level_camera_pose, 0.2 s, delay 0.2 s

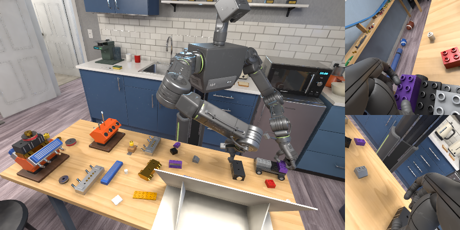R 256 515 537, 0 100 0, 4 0 100, 22, tips 13 15 90, 14 63 91, 5 37 62, -8 34 55, -18 33 50. L 549 606 579, -3 100 -2, -46 0 89, 17, tips 14 -19 88, 14 -60 89, 5 -38 53, -9 -36 47, -18 -35 43. Base. Camera 1508, 2 51 86, 100 -4 0
R564629384500600500504500600022t500500500i500500500m500500500r500500500l500500500 L637652395497600498454500589017t500500500i500500500m500500500r500500500l500500500 B500500500

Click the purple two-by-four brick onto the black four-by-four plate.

R564629383500600500504500600022t500501500i500499500 L638653395497600499454500589016t500501500i500500501
